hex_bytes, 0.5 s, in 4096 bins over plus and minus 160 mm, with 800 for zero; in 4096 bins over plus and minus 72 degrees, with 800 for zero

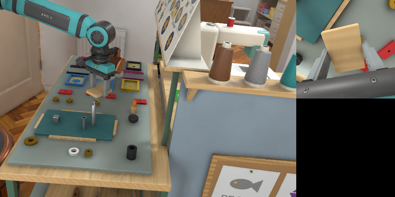R -132 522 1034, 0 100 1, -79 0 61, 57. Camera 620, 5 46 89, 99 -11 0

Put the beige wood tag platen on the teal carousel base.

E547A4833800802BD8919
